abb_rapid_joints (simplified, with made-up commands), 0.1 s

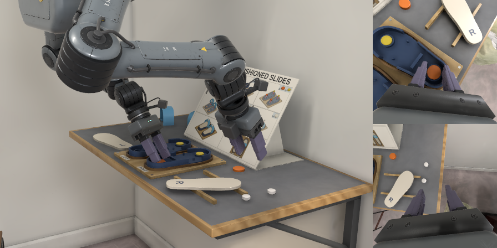R joints -55 41 38 133 -55 -28 -118, 278 -408 967, 48 12 -87, 26 -97 1, 52. L joints 13 36 -74 114 -17 -46 -146, 253 -19 841, 24 -51 -83, -91 -42 0, 40. Torso joints 540. Base. Camera -494 -1353 1361, 51 82 -26, 85 -53 1
T_ROB_R: MoveAbsJ [-55.3,40.9,37.6,133.0,-55.0,-27.6,-118.0], v10, fine, tool0;
T_ROB_R: g_MoveTo 51.6;
T_ROB_L: MoveAbsJ [12.6,36.4,-74.2,113.8,-16.8,-46.3,-146.2], v10, fine, tool0;
T_ROB_L: g_MoveTo 39.6;
Set_torso [539.7];
Set_base [0.0,0.0,0.0];

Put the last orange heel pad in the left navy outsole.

T_ROB_R: MoveAbsJ [-52.2,40.0,35.4,133.2,-56.5,-29.8,-117.5], v150, fine, tool0;
T_ROB_L: MoveAbsJ [12.9,37.1,-73.3,115.9,-19.0,-47.4,-144.4], v100, fine, tool0;
Set_base [0.0,0.1,0.0];
